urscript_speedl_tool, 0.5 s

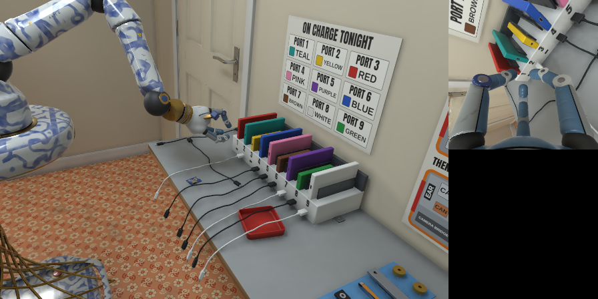R 17 458 974, 75 51 42, -45 86 -24, 25, tips 0 -21 146, 18 11 147, -18 10 146. Base. Camera 1367, 2 47 88, 100 -4 0

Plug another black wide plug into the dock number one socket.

speedl(in_tool([-0.072, -0.004, 0.034, -0.03, -0.30, -0.15]), a=5)
rq_move(210)
set_thumb([0.000, 0.000, 0.000])
set_index([0.000, 0.000, 0.000])
set_middle([0.000, 0.000, 0.000])
set_base([0.000, 0.000, 0.000])
